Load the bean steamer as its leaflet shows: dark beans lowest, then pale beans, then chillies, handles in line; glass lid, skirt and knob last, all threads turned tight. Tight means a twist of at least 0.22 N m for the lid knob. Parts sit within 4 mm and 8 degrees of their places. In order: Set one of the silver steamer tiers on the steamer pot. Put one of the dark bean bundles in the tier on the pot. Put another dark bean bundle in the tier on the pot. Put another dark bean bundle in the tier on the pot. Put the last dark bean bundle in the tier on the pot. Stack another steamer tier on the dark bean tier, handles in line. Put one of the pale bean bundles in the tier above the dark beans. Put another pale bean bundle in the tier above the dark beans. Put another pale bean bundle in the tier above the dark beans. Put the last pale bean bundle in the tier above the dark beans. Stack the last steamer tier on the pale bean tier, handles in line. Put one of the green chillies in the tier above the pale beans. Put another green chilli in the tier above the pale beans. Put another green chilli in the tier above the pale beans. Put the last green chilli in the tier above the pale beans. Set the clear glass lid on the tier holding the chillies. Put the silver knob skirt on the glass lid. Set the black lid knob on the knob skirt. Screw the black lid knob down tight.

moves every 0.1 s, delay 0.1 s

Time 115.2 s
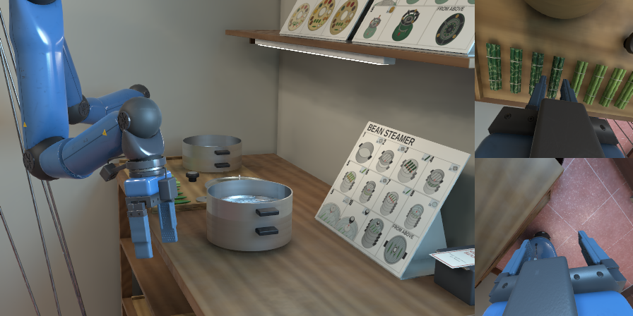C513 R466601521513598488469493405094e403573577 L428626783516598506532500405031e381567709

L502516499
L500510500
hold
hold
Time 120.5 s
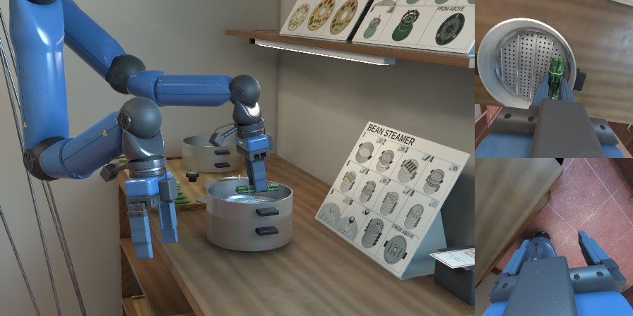C513 R466601521513598488469493405094e403573577 L514600617516599506532500405024e433536648

hold
hold
L500500500
hold
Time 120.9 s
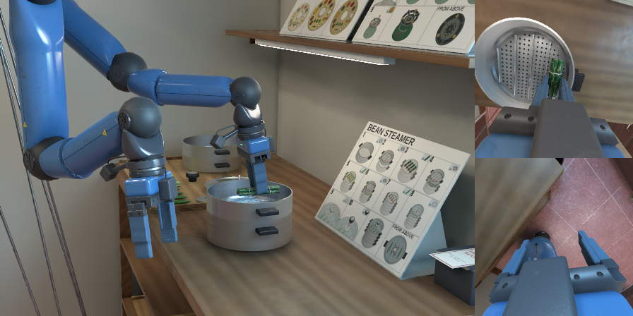C513 R466601521513598488469493405094e403573577 L514600616516599505532500405024e433535648

hold
hold
L500508500
L500517500
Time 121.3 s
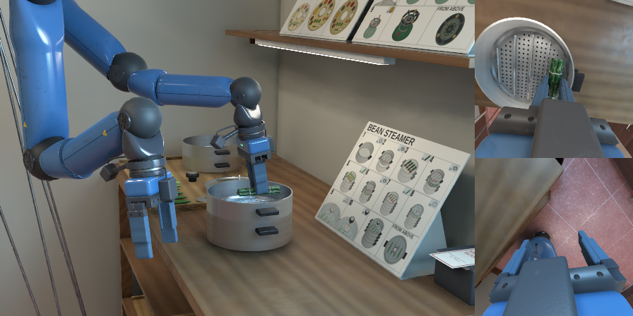C513 R466601521513598488468493405094e403573577 L514601616516599505532500405024e433535648

L500522500
L500522500
L500520500
L500516500
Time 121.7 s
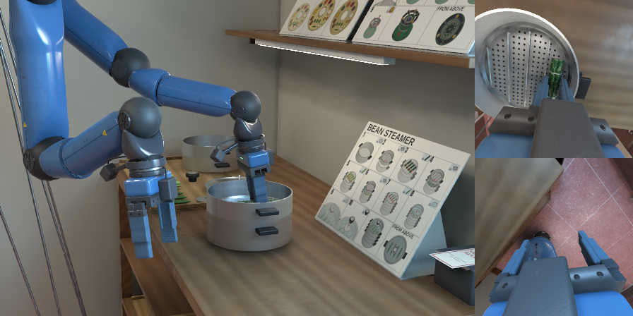C513 R466601521513598488469493405094e403573577 L514609616516599505532500405024e435532647

L500508500
L500502500
hold
hold
